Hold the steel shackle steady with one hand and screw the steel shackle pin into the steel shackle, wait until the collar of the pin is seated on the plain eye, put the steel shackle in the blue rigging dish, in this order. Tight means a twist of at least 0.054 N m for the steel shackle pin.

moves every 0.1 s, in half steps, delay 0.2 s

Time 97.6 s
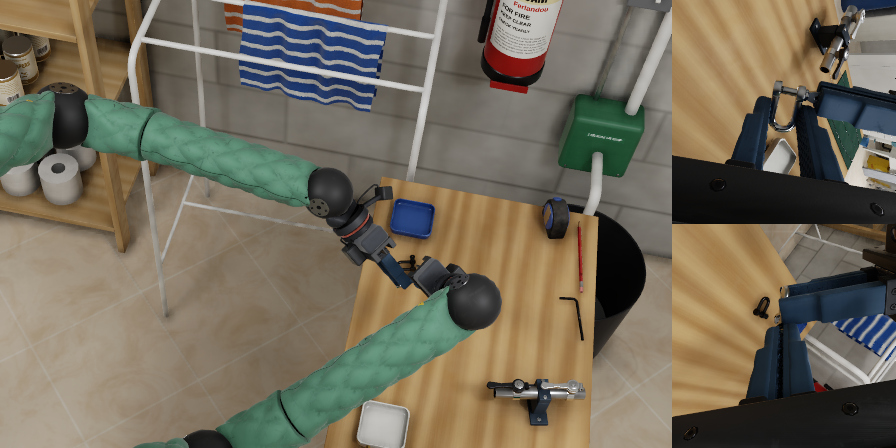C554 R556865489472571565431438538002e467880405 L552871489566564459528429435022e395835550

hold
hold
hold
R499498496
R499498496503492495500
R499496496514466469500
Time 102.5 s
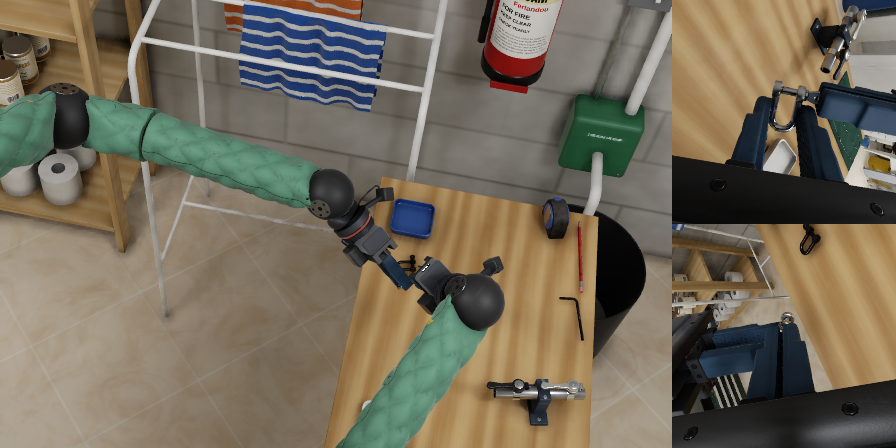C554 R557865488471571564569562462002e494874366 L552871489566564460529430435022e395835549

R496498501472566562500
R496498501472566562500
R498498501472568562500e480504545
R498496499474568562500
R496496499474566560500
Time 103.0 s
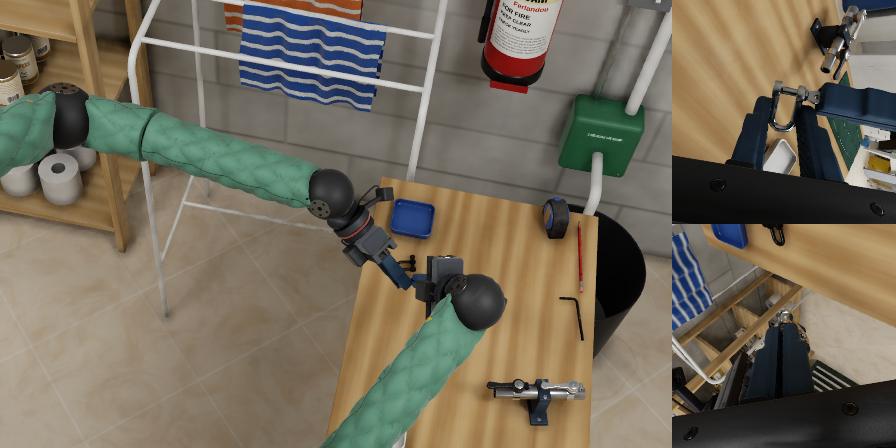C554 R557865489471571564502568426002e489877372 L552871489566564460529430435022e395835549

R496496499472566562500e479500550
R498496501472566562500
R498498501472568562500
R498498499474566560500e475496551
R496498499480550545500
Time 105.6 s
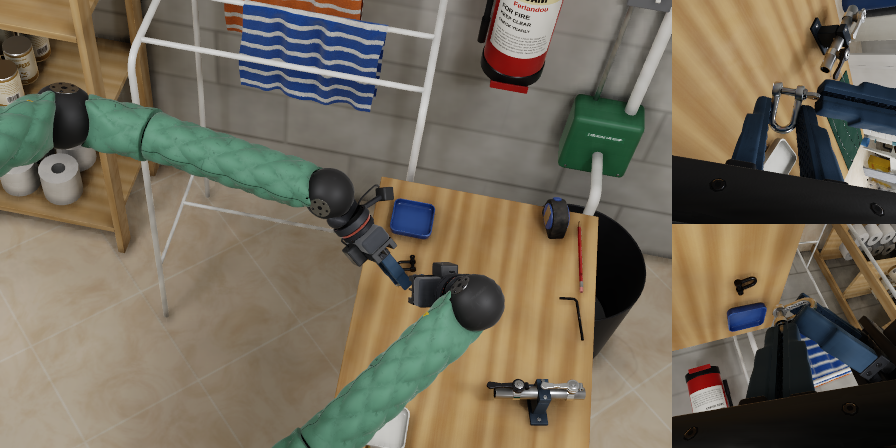C554 R557865489471571565404480480002e480880385 L552871489565564459528430435022e395835549

hold
hold
R498496499502500501521
hold
R498496499500500500500
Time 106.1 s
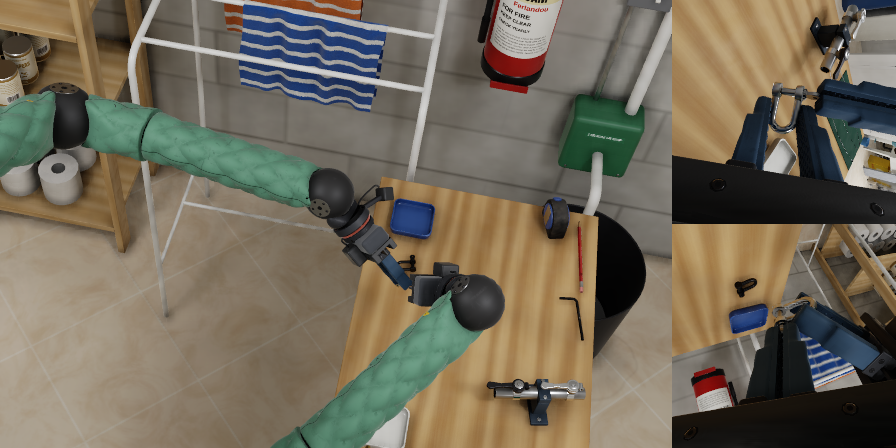C554 R557865489471571564404477483002e479880386 L552871489565564459528430435022e395835549

hold
hold
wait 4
R499496496
R498494494503494495500
R499494496511472474500
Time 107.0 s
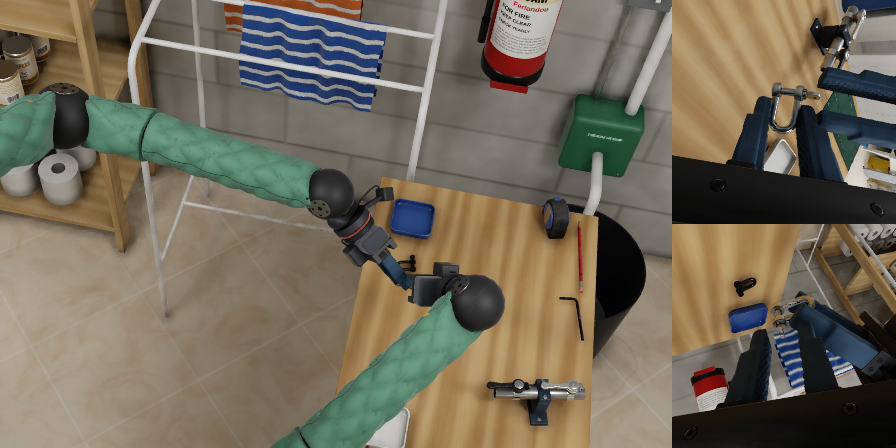C554 R557865489471570565404476483023e479880386 L552871489566564460529430435022e395835549

R499494498522448452500
R501496496527436442500
R499496496528432440500e531484472
R499496496528432440500
R499496498528434440500
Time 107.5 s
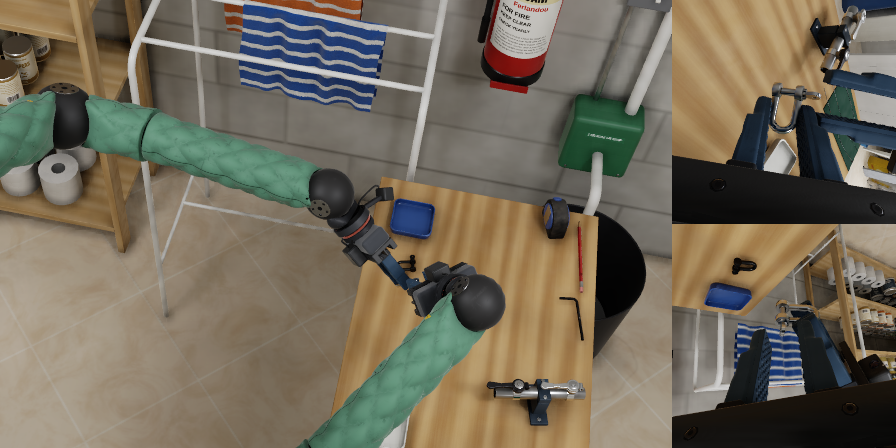C554 R557865488471571564418516445023e484879379 L552871489566564460529430435022e395835549

R498496499528436440500
R498496499528434440500e524482483
R499496498528434440500
R498496499526438445500
R498500499511458468500
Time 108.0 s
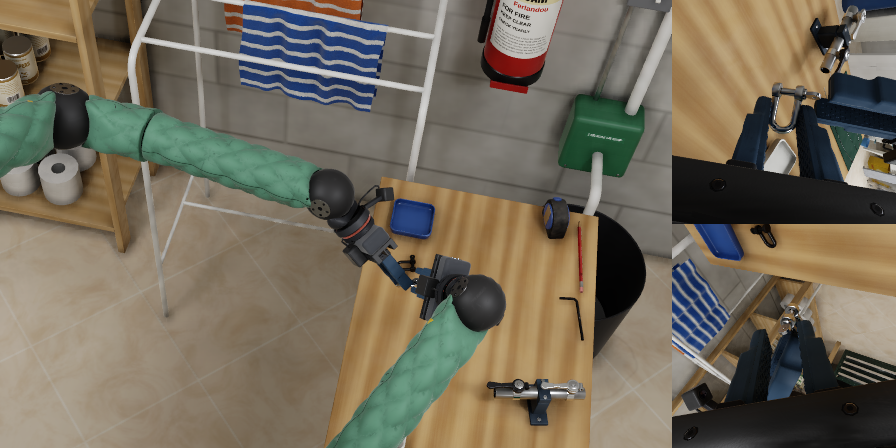C554 R557865488471571564487564424023e491876370 L552871489566564460529430435022e395835549

R499502502496478493500
R499504504485484506500
R497506505480484510500
R496506507476482509500e537442541
R495506506476482509500e545432535
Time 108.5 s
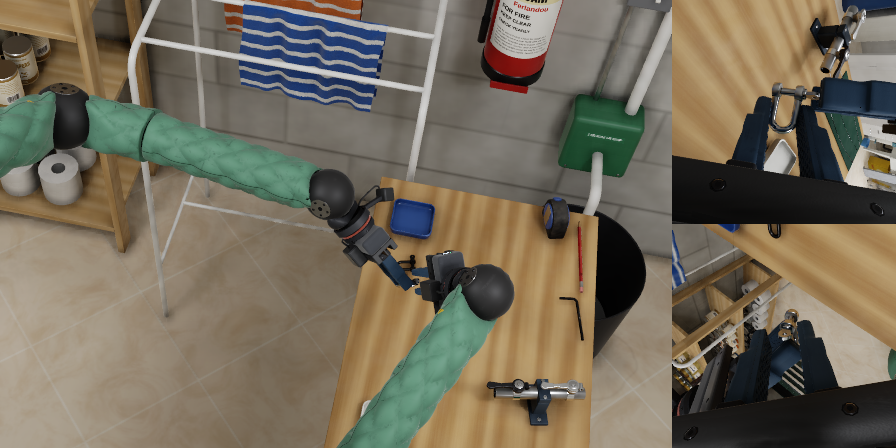C554 R557866489463575555522565427023e497870369 L552871489566564460529430435022e395835549

R499506502478482509500e547426532
R501506502478484509500e542426536
R499504502481486507500e532436539
R499502502487490506500
Re510468528
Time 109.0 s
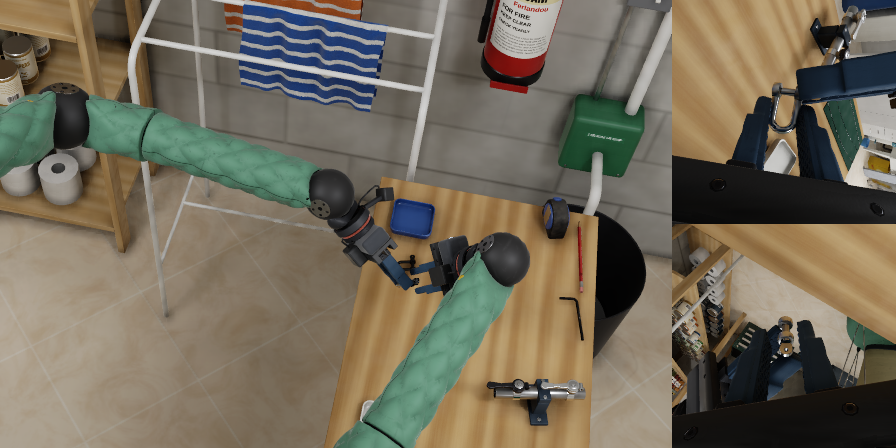C554 R557869491449580530529550418023e508854375 L552871489566564460529430435022e395835549

R496496499
R497496497
hold
hold
R496500501500498500500
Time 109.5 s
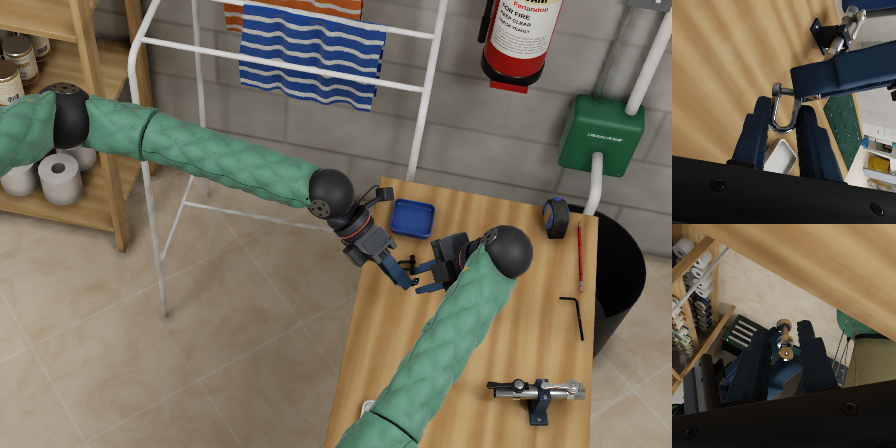C554 R557870491446580525531547417023e511849377 L552871489566564460529430435022e395835549

R494502502e508480514
R494504502498498499500e512476511
R494504500499498498500e510478514
R492504500499496498500e506480515
R492506500e507480517
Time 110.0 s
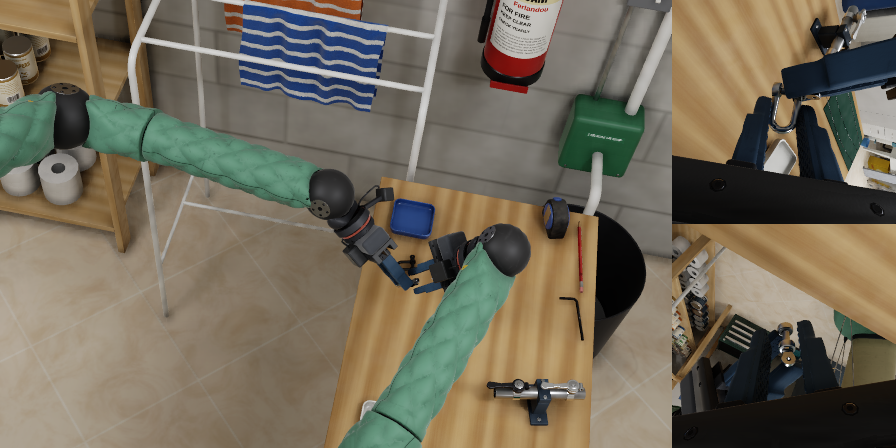C554 R556871492446581524532546417023e512848376 L552871489566564460529430435022e395835549

R494504502500498500500e507480517
R496502501500498500500e507480517
R496500499e503484518
hold
hold
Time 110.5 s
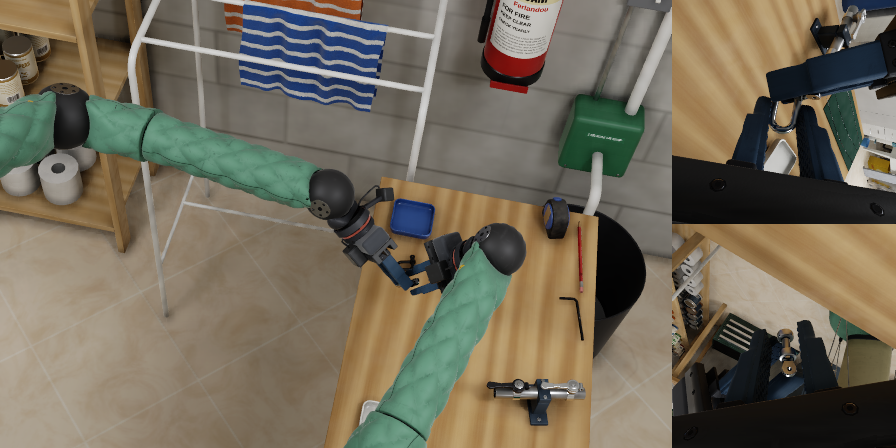C554 R555873492446581522535546418023e514845375 L552871489566564460529430435022e395835549

hold
R498496499500500500477
hold
hold
hold
hold
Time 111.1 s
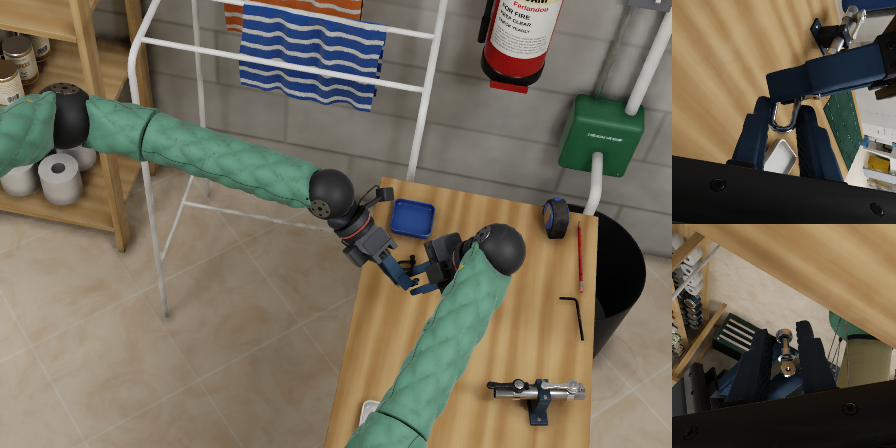C554 R555873492446581522535546418013e514845374 L552871489566564460529430435022e395835549

hold
L498496499500500500515
L498496499500500500512
hold
hold
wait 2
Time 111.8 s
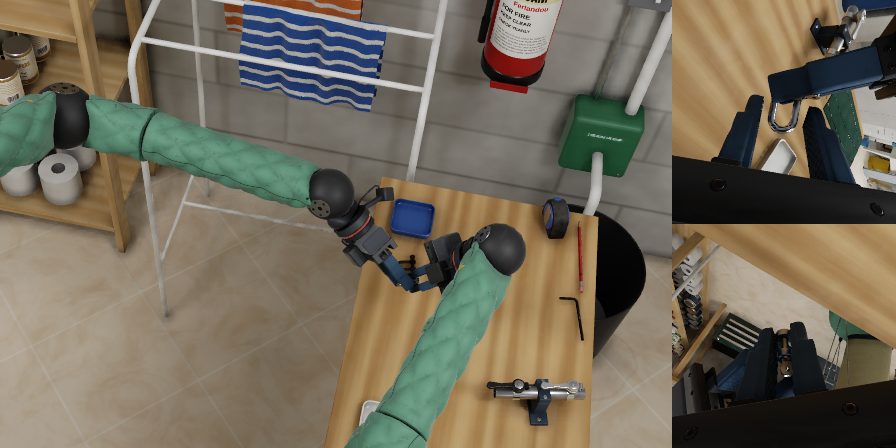C554 R555873492446581522535546418013e514845374 L552871489566564460529430435034e395835549

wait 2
L494494500
L484488503
L477478507
L469466509
R498496499488518503500 L470464511
R498496499468548511500 L476470509
R498496499453568518500 L485482504484486511500
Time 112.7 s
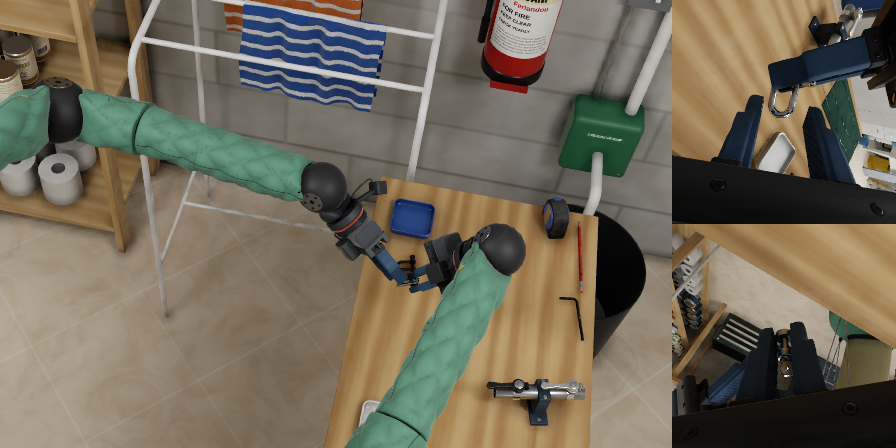C554 R555873492446581522535546418013e514845374 L548867491566564460529430435034e391834552

R500498500450576521500 L492492500458458527500
R499498498450576521500e508478514 L497498497438440537500e510524483
R498496499450576521500 L499498496433434540500
R499494498450578521500 L499496498433434542500
R496498499450576521500 L498496499433436542500
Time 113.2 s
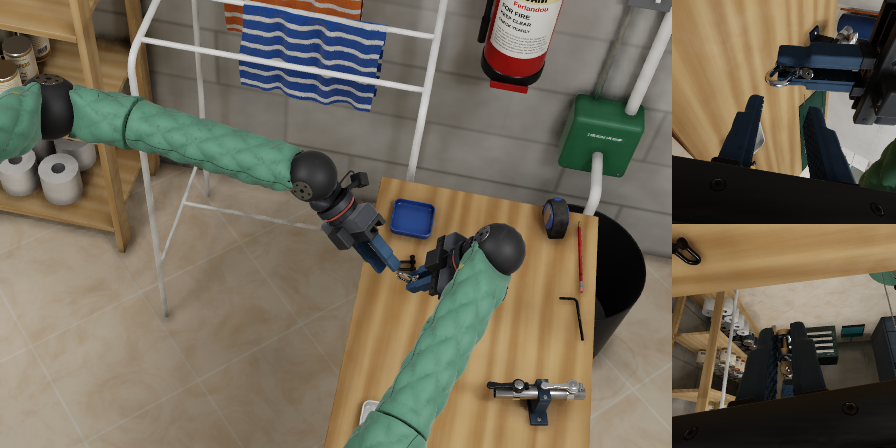C554 R555874492446581521474508404013e515844374 L544863492566564459555423467034e388835553

R498496499450576521500 L498496499433434540500
R498496499450576521500 L497498497434434540500
R498496499465558516500 L499498496435436542500
R498494499490532507500 L499498498433434542500
R498492499511518501500 L498498499433434540500
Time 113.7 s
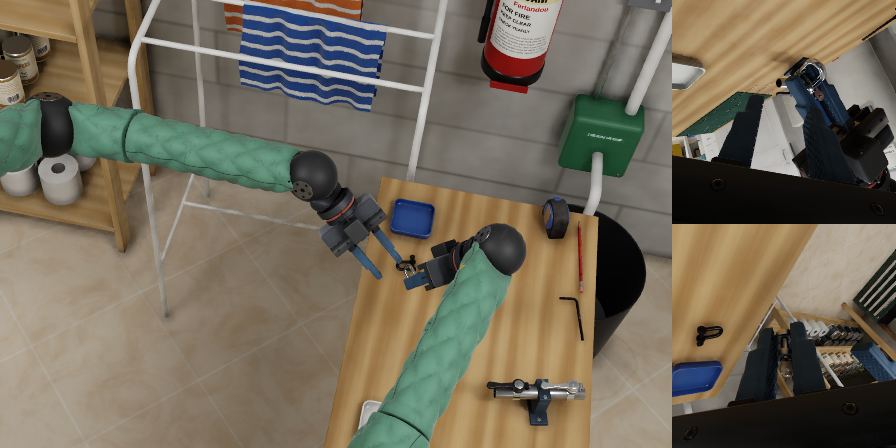C554 R555873492446581522421460453013e515843374 L544863492565564460574458553034e387843549

R496488501523516500500e485534484 L497496497433434540500e510530476
R496486501527516500500 L499496496433434542500
R497486503527518500500 L499496498433434542500
R497486503527518499500 L498498501433434540500
R495488504527518499500 L498498499434436540500
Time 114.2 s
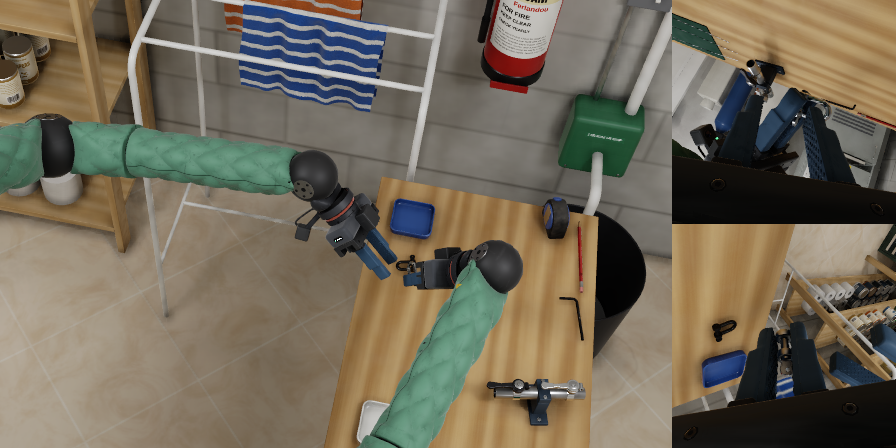C554 R555872492449577537415459468013e512851366 L544863492565564459534524591034e388851544

R497488503529518498500 L498496499449448532500
R497488503529518500500 L498496501475476515500
R497486503527518500500 L499498498495494504500
R495486504527518499500 L499498498
R495486504527518499500
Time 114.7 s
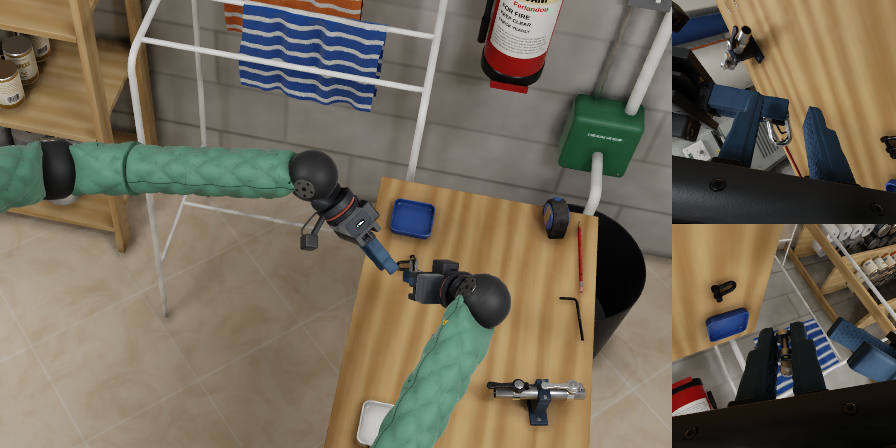C554 R554869493460563566409468475013e506863355 L544863492565564459471571564034e388859538

R495488504527518500500
R497490503525516499500
R496490501518512499500
R496492501512508499500 L501496502
L504492505
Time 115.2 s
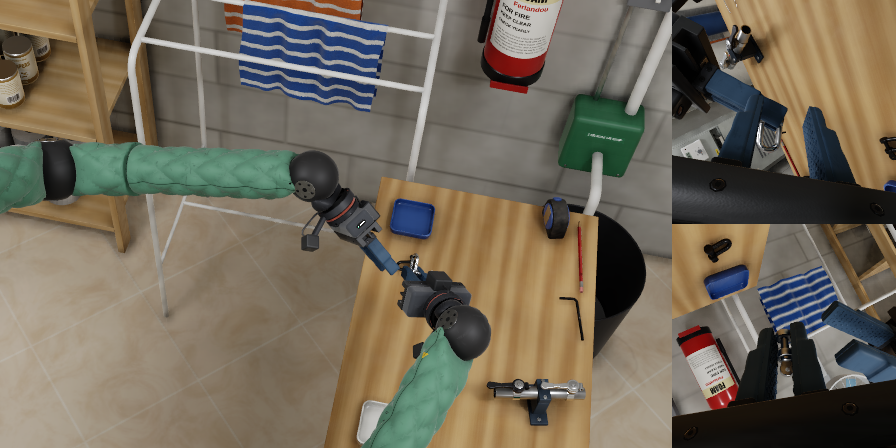C554 R554866494473545585405474483013e497874348 L545863492565564459471571565034e388859538

L511486509
L517482514
L520482513
L522484510
R498496499 L521490507
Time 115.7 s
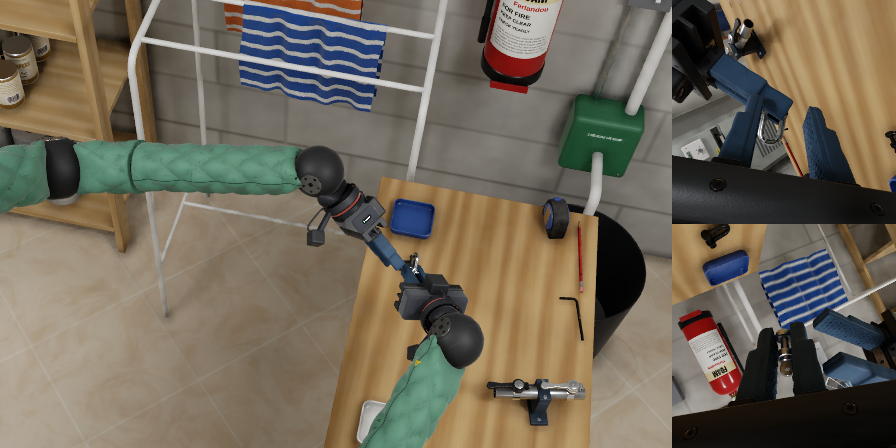C554 R554865494476540588404475485013e494877347 L548861494565564459471571565034e391857538

L515500500
L507502496
hold
hold
L496496501
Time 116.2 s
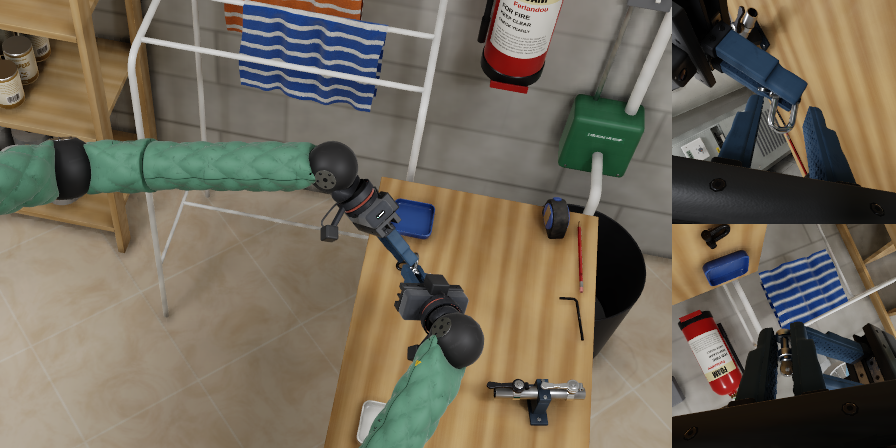C554 R554865494476540588404475485013e494877347 L553861495565564459471571565034e395855536

hold
hold
L500498500499504502500
L502500499497506505500
L505502496497508505500
L505504496498510507500
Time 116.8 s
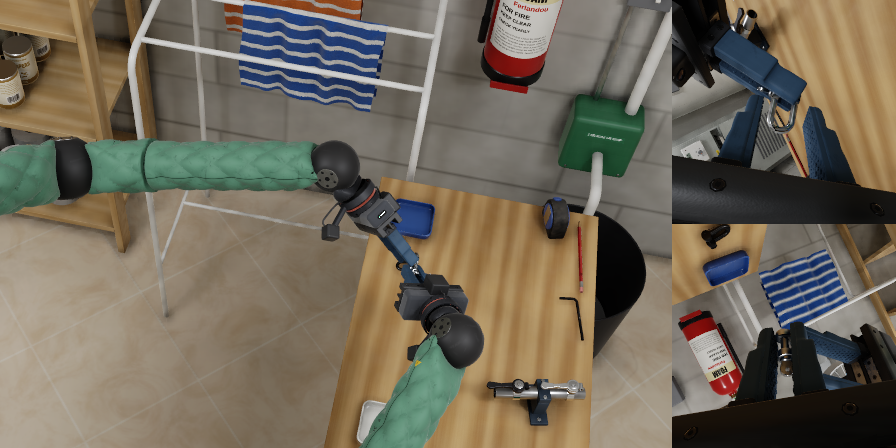C554 R554865494476540588404475485013e494877347 L553861495564565458471571565034e396855536

L505502496498510507500
L503500497499508504500
hold
hold
hold
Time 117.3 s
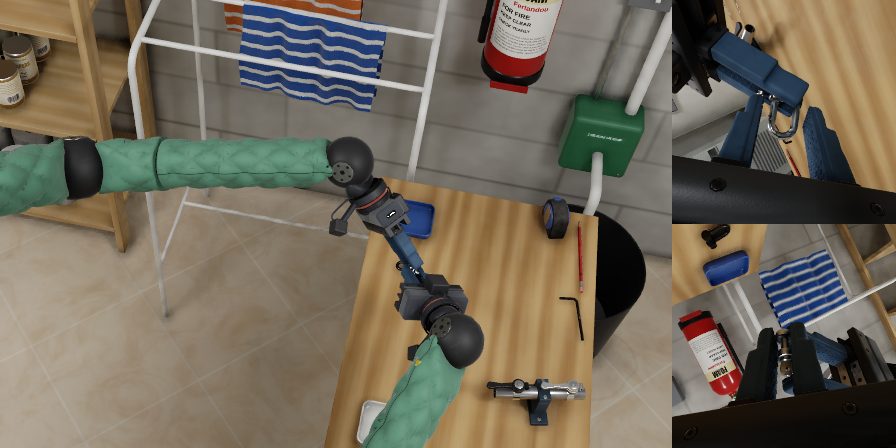C554 R554866494476540588404475485013e494877347 L555862494557567452473570566034e400853534

L496498501500500500466
hold
hold
hold
hold
hold
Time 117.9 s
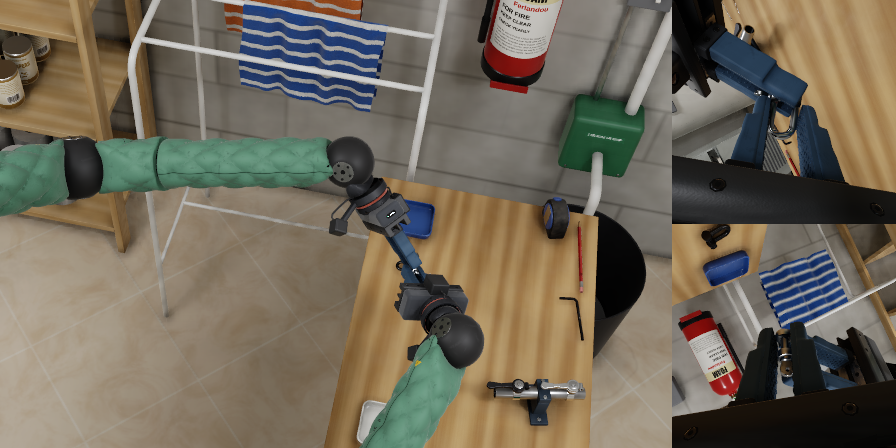C554 R554866494476540588404475485013e494877347 L555862494557567452473570566023e401853534

R498496501500500500514
R498496501500500500510
hold
L498496499
hold
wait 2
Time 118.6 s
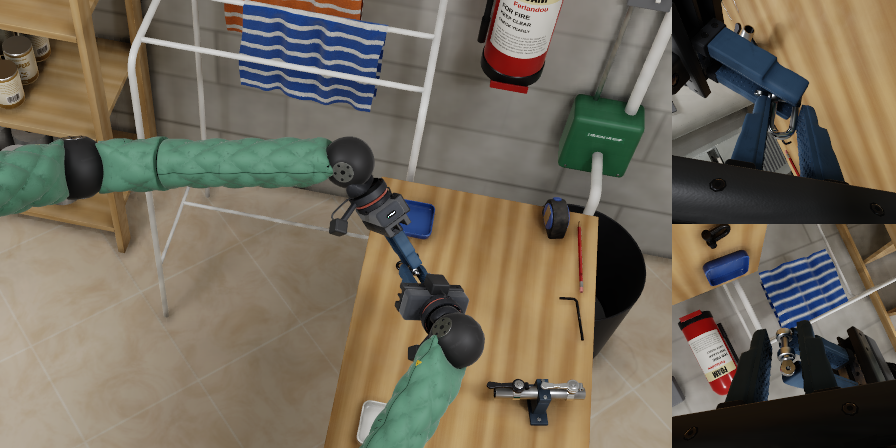C554 R554865494476540588404475485023e494877347 L555862494557567452473570566023e401853534

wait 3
R497496497
R499492490
R503488480
R503486474e500498500
R503484474498498499500
R504482478489498499500
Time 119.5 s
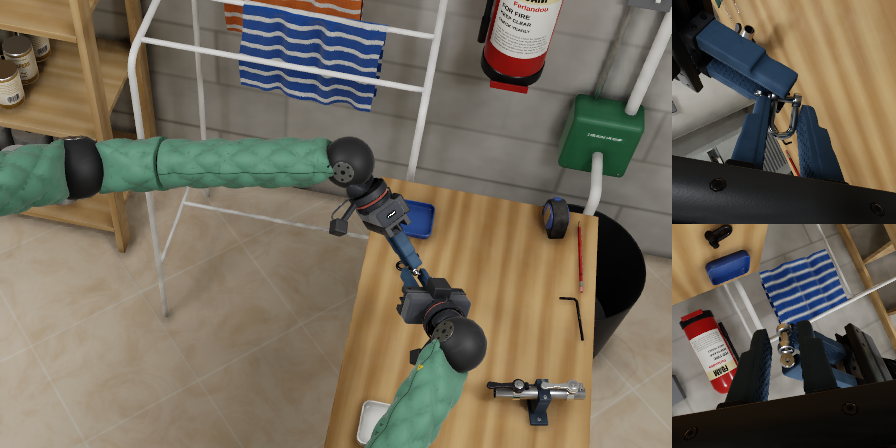C554 R555864491476540588404475485023e495877345 L555862494557567452473570566023e401853534

R504482486480496497500
R501486496474494495500
R499486502469492494500
R499488504469492494500 L496496501
R499488502474494495500
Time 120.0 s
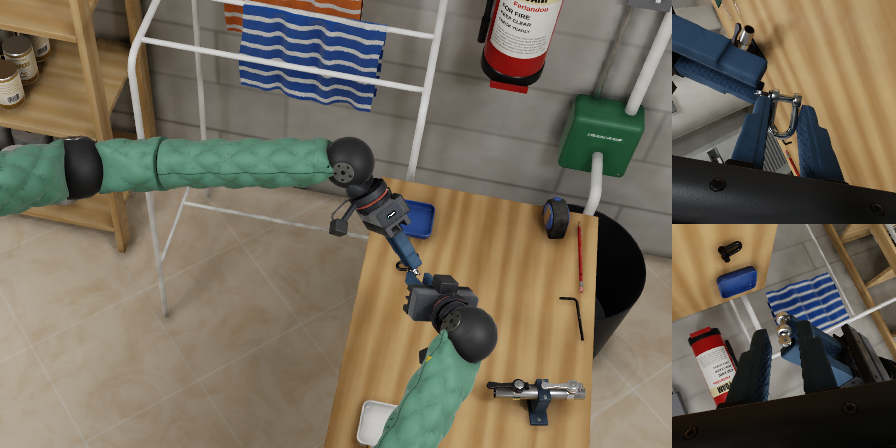C554 R556861487474555580404475485023e500870343 L555862494557567452473570566023e401852534

R498488501479494498500
R498492501492482486500
R496494501510460462500
R496496501520446446500
R498496501523442443500
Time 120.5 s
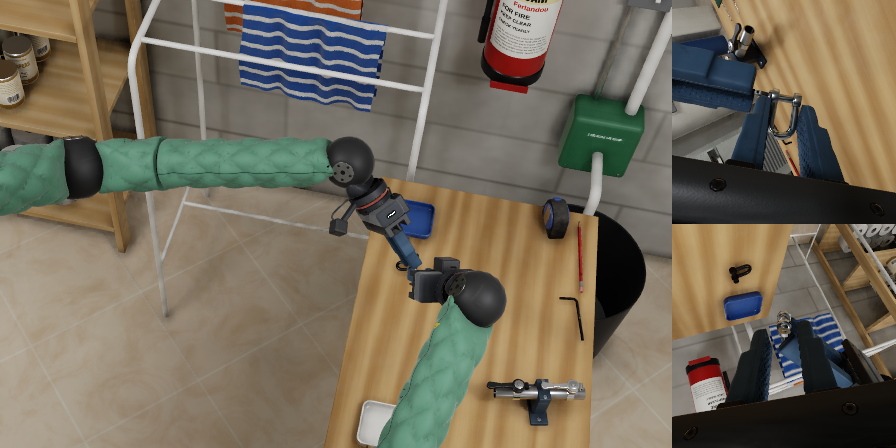C554 R556859488472569566404483476023e509859348 L555862494557567452473570566023e401852534

R498496499525440443500
R498498499523440443500e504496513
R498496501523438443500
R496496501523440443500
R496496499518454455500
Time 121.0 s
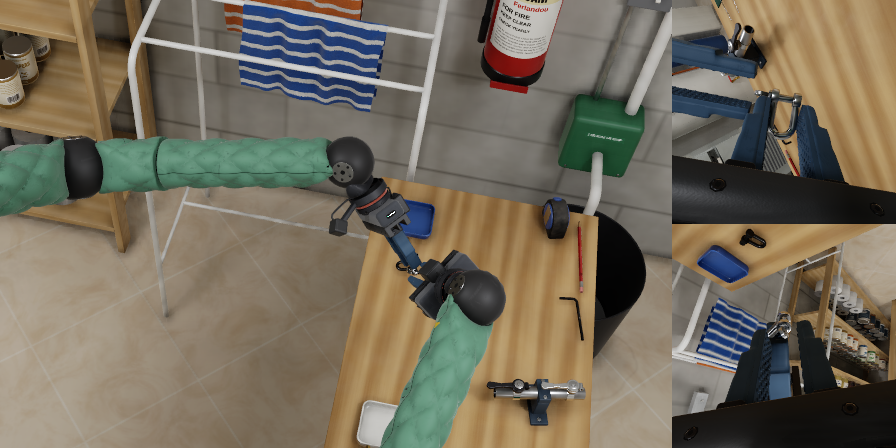C554 R556859488472570566439540432023e511857346 L555862494557567452473570566023e400853535

R496496501509478481500
hold
hold
hold
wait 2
R496496501
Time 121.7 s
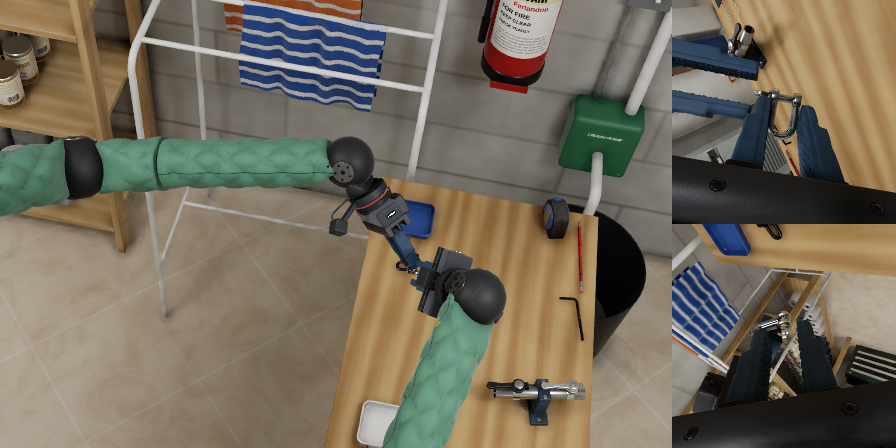C554 R556859488472570565471559424023e512855345 L555862494557567452473570566023e401853535

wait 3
R496498501499506502500
R496500501498512507500
R496500501497512511500
R496498501497510511500
hold
R496498501498502501500
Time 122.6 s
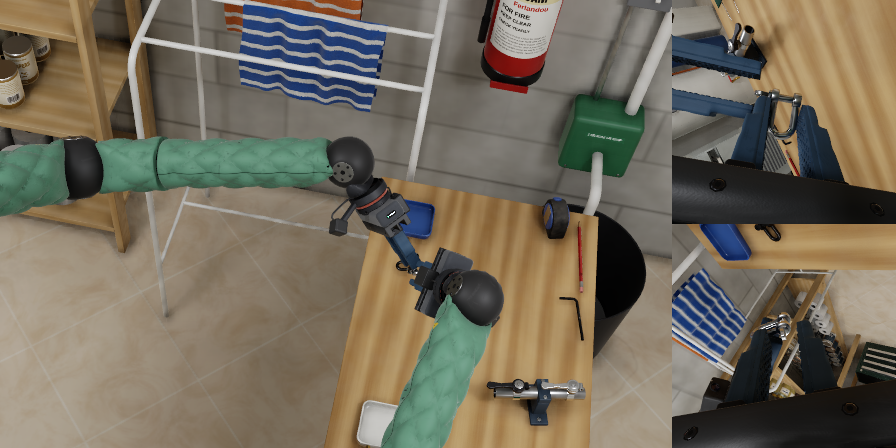C554 R556860488472570566464556426023e512856345 L555862494557567452473570566023e401853535

hold
R496496501
R496496501500500500478
hold
hold
hold
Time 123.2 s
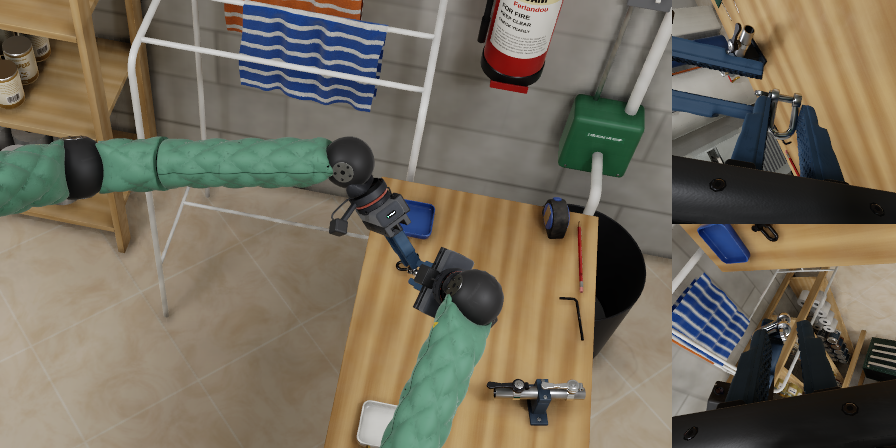C554 R556860489472570566460554426023e511856345 L555862494557567452473570566023e401853535

hold
hold
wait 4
R498496499501502502500
R498496499496512509500
R498496501492520517500
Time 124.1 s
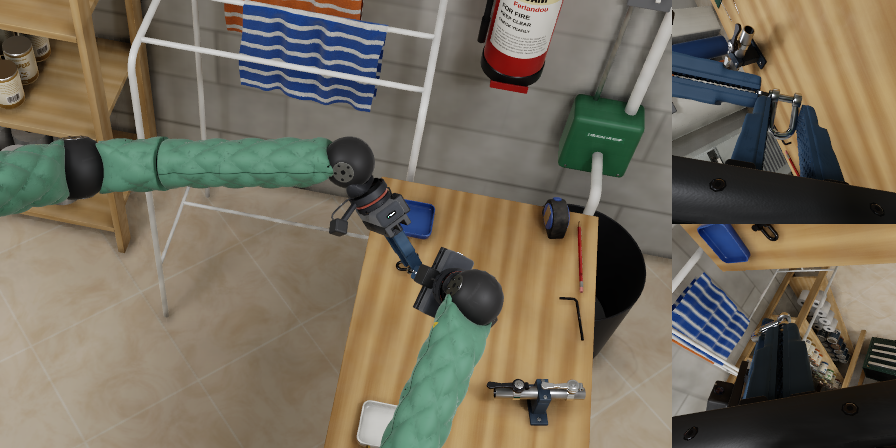C554 R556860489472570566460554426002e511856346 L555862494556567452473570566023e401853534

R498496501493514512500
L496496501
hold
hold
R498496499499504504500
R498498499498508507500
